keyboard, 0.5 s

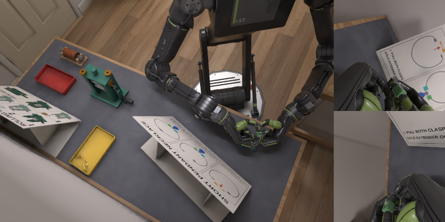R 236 908 309, 100 1 -3, -3 61 -79, 6, tips 18 32 106, 19 60 108, 7 45 63, -10 43 56, -22 42 51. L 216 928 314, -100 3 -3, -4 -39 92, 0, tips 18 -39 105, 19 -51 107, 7 -43 68, -10 -40 60, -21 -39 55. Base. Camera 1871, -11 90 42, 99 12 0

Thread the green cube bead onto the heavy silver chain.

R> r10 s6 x6 L> thumb 0 -2 -2 index 0 1 -1 middle 0 0 -3 ring 0 -1 -1 little 0 -1 -3
